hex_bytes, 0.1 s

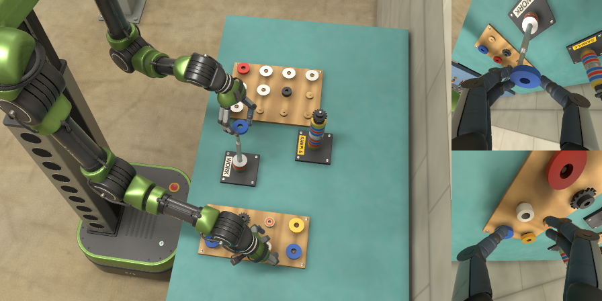R 34 1542 525, 29 88 37, -58 -14 80, 62, tips 0 -40 146, 12 39 147, -12 39 147. L -32 1358 832, 22 87 -44, 81 10 58, 37, tips 0 26 144, 12 -29 146, -12 -26 146. Base. Camera 1604, -5 87 48, 100 6 0

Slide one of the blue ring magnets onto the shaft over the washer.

8008008008008008008138008008008008008008008008007FA7EF805800800800D30800800800800800800800800800800800800
